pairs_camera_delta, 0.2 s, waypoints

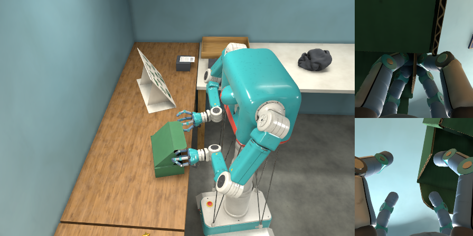R 14 25 1666, -98 21 -1, 7 24 -97, 68, tips 0 -41 123, 40 0 123, 0 40 123, -41 0 123. L -18 210 1499, -99 14 -4, 14 99 -1, 2, tips 0 8 121, 6 0 122, 0 -7 122, -7 0 123. Base. Camera 2102, -4 -74 -67

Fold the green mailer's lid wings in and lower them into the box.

R: position x=-1 y=-11 z=+3 rotation rx=+16.5 ry=-2.5 rz=-4.9 grip=+1 thumb thumb_x=+0 thumb_y=+1 thumb_z=+1 index index_x=+1 index_y=+0 index_z=+0 middle middle_x=+0 middle_y=+1 middle_z=+0 ring ring_x=-1 ring_y=+0 ring_z=+0 | L: position x=-1 y=+1 z=+0 rotation rx=-0.3 ry=+0.1 rz=-0.3 grip=-2 thumb thumb_x=+0 thumb_y=-23 thumb_z=-17 index index_x=-38 index_y=-1 index_z=-43 middle middle_x=-1 middle_y=+35 middle_z=-33 ring ring_x=+40 ring_y=-1 ring_z=-46 | base forward=+0 left=+0 turn_left=+0.0
